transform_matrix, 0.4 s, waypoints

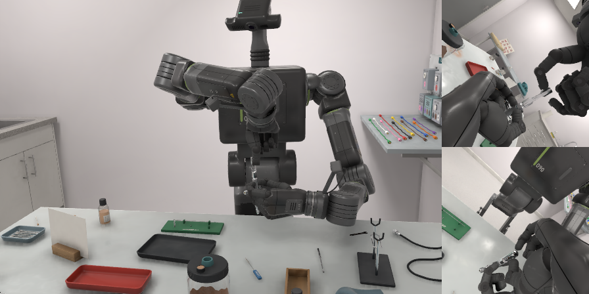R 436 -35 223, -6 1 -100, -100 6 6, 7, tips 17 31 107, 18 64 108, 7 43 72, -10 40 65, -22 40 58. L 433 -47 173, -67 -72 18, -73 68 0, 0, tips 19 -35 106, 19 -54 108, 7 -45 63, -10 -43 56, -22 -42 51. Base. Camera 1378 -68 502, -97 -5 -24, -4 100 -4
right matrix: -0.062 -0.996 -0.059 0.436 -0.998 0.062 0.006 -0.035 -0.002 0.059 -0.998 0.223; gripper: 0.007; thumb: 0.017 0.031 0.107; index: 0.018 0.064 0.108; middle: 0.007 0.043 0.072; ring: -0.010 0.040 0.065; little: -0.022 0.040 0.058
left matrix: 0.122 -0.733 -0.669 0.433 0.130 0.680 -0.722 -0.047 0.984 0.001 0.178 0.173; gripper: 0.000; thumb: 0.019 -0.035 0.106; index: 0.019 -0.054 0.108; middle: 0.007 -0.045 0.063; ring: -0.010 -0.043 0.056; little: -0.022 -0.042 0.051
base: 0.000 0.000 0.000

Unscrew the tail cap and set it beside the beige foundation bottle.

right matrix: -0.582 -0.812 -0.045 0.438 -0.813 0.580 0.040 -0.035 -0.006 0.060 -0.998 0.222; gripper: 0.008; thumb: 0.017 0.032 0.107; index: 0.017 0.064 0.108; middle: 0.006 0.044 0.074; ring: -0.010 0.041 0.066; little: -0.021 0.039 0.060
left matrix: 0.122 -0.733 -0.669 0.433 0.130 0.680 -0.721 -0.049 0.984 0.001 0.179 0.173; thumb: 0.021 -0.055 0.094; index: 0.024 -0.034 0.089; ring: -0.010 -0.042 0.057
